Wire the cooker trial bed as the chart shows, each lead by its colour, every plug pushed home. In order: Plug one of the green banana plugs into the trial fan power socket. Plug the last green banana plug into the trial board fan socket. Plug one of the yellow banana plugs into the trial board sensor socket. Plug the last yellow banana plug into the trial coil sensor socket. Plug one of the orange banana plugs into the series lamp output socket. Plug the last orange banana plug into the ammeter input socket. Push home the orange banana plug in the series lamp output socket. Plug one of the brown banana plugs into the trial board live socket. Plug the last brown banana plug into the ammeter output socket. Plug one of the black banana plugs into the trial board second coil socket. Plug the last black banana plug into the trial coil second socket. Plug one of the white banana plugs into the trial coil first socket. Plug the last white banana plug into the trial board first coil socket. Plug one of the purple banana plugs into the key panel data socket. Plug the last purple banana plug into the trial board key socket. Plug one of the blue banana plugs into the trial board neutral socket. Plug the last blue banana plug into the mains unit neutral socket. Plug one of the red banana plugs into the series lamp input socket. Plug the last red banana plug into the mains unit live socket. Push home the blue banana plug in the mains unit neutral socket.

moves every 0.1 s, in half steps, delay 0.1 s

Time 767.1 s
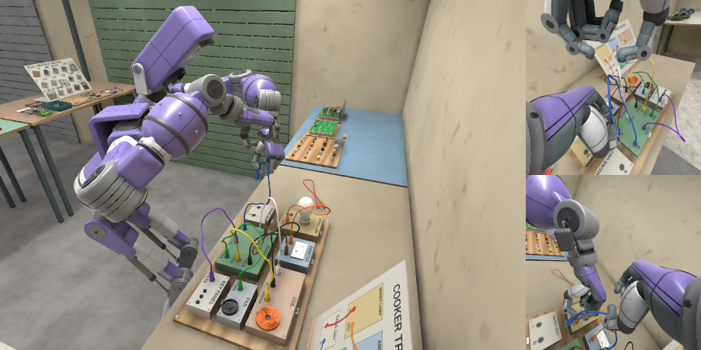C531 R500585437518597514592478531013t518527606i517567607m507544575r490540566e428580371 L497615449460591491440482578000t518464607i519447609m507455563r490457556e480569544

R465500424500494482500 L485558534494504489500
R463520412500494482500 L482572539491506488500e498530558
R463540414500494482500 L484578540491506488500e495528554
R466550419500494482500e371526518 L486582538493506487500e494536550
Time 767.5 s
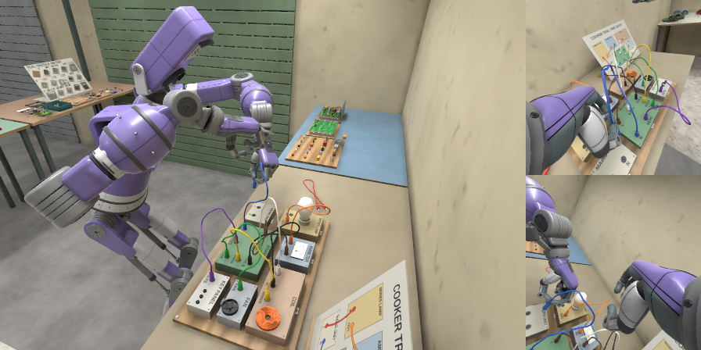C531 R493586420530594515587466535013t518527606i517567607m507544575r490540566e405582369 L494628456468594487442492581000t518464607i519447609m507455563r490457556e480574554

R469548431499494484500 L488574529493506487500e495538536
R473546442499494486500 L492568518494504491500e497536523
R478540456500496490500 L498558509497504495500
R481532467498498492500 L498554502
